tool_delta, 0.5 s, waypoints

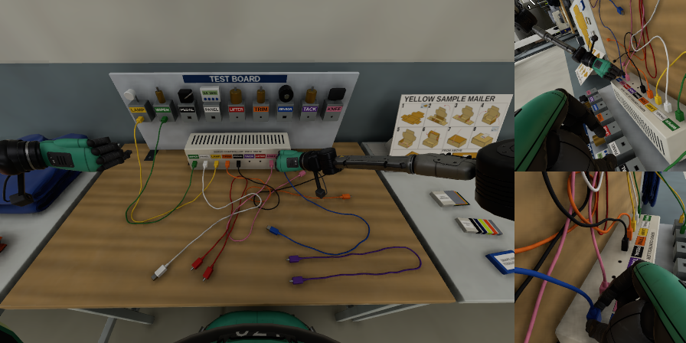R 103 510 522, -1 64 77, -100 5 -6, 2, tips 16 35 123, 16 60 125, 7 45 63, -11 43 56, -22 42 51. L -366 321 378, 29 37 88, -94 -6 33, 12, tips 16 -28 124, 15 -66 125, 7 -43 74, -10 -40 66, -22 -39 59. Base. Head 0 43. Camera 566, 0 73 69, 100 0 0

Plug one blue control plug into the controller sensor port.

R499500500500500500505t500497500i500504500m500500500r500500500l500500500 L500500501500500500500t500500500i500500499m500500500r500500500l500500500 B500500500
